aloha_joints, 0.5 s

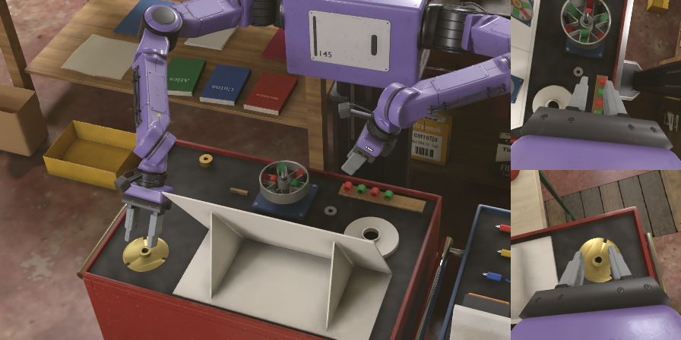R joints 106 38 60 70 72 56 26, 730 -293 55, 56 -4 -83, -7 -100 0, 45. L joints 122 53 65 116 106 70 -60, 444 96 120, -1 -48 -88, -100 4 -1, 30. Torso joints 788. Base. Camera 1761 471 1403, -66 -31 -69, -35 93 -8
[2.124, 0.929, 1.129, 2.022, 1.847, 1.221, -1.049, 0.32, 1.852, 0.668, 1.050, 1.225, 1.254, 0.980, 0.455, 0.48, 0.788, 0.000, 0.000, 0.000]

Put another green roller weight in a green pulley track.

[2.130, 1.177, 0.995, 2.141, 1.717, 1.251, -1.170, 0.32, 1.851, 0.668, 1.050, 1.224, 1.255, 0.979, 0.454, 0.48, 0.788, 0.000, 0.000, 0.000]
